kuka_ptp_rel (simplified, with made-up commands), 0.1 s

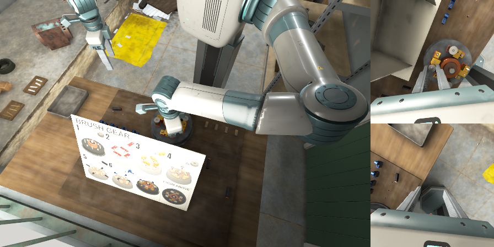R joints 102 59 -101 135 -87 85 -55, 435 -272 153, 0 0 -100, -76 -65 0, 72. L joints 102 35 -110 116 -87 74 -140, 531 150 112, 0 0 -100, -62 -79 0, 23. Torso joints 723. Base. Camera 729 333 746, -37 -23 -90, -58 81 3

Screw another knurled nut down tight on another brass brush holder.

L: PTP_REL {A1 -0.10, A2 -0.01, A3 0.07, A4 -0.08, A5 0.01, A6 0.08, A7 -5.48}
L: GRIP(0.0)
